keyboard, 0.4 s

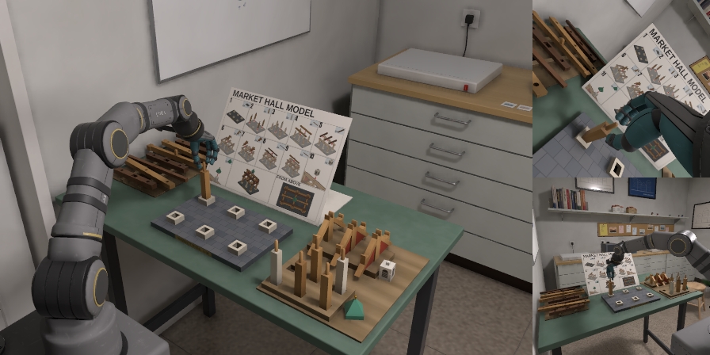R -172 658 1298, -1 100 -1, 57 1 82, 26, tips 13 20 104, 17 59 105, 3 59 105. Base. Camera 803, 0 48 88, 100 0 0

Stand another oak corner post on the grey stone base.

> d41 r23 s67
